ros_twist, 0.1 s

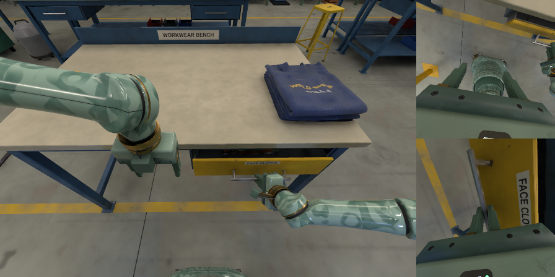R 466 -195 660, 73 20 -65, 66 1 75, 11. L 373 118 904, 0 1 -100, 1 -100 -1, 80. Base. Head 0 52. Camera 184 -1 1266, 62 0 -78, 0 -100 0

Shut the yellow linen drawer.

right_twist: {linear: {x: 0.018, y: 0.000, z: 0.000}, angular: {x: 0.00, y: 0.00, z: 0.00}}
right_gripper: {position: 0.006}
left_twist: {linear: {x: 0.000, y: 0.000, z: 0.000}, angular: {x: 0.00, y: 0.00, z: 0.00}}
left_gripper: {position: 0.080}
cmd_vel: {linear: {x: 0.000, y: 0.000}, angular: {z: 0.00}}
head: {pan: 0.00, tilt: 0.00}
